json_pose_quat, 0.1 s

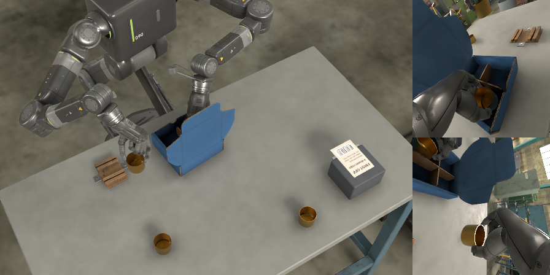R 489 -371 193, 36 -37 -86, 71 71 0, 33, tips 14 13 124, 15 76 125, 6 45 63, -10 43 56, -22 42 51. L 427 -100 63, -10 -10 -99, -69 72 -1, 33, tips 15 -13 124, 15 -77 125, 7 -45 63, -10 -42 56, -22 -42 51. Base. Camera 1360 -830 1634, -44 38 -81, 66 75 -1
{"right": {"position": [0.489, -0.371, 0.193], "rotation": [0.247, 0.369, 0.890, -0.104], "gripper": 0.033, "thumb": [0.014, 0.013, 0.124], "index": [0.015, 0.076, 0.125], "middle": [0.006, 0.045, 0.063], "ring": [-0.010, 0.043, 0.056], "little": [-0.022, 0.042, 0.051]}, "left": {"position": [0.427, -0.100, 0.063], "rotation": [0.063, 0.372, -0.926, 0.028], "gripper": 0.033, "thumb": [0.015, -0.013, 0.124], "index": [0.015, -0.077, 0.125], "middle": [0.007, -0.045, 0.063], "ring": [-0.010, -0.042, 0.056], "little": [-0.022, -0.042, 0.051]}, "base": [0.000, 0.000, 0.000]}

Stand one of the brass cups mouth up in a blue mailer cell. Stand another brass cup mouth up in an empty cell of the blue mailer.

{"right": {"position": [0.489, -0.371, 0.194], "rotation": [0.247, 0.369, 0.890, -0.105], "gripper": 0.018, "thumb": [0.014, 0.028, 0.122], "index": [0.016, 0.061, 0.122], "middle": [0.006, 0.044, 0.063], "little": [-0.021, 0.041, 0.052]}, "left": {"position": [0.427, -0.100, 0.051], "rotation": [0.062, 0.372, -0.926, 0.029], "gripper": 0.018, "thumb": [0.017, -0.028, 0.123], "index": [0.017, -0.062, 0.123], "little": [-0.022, -0.041, 0.051]}}
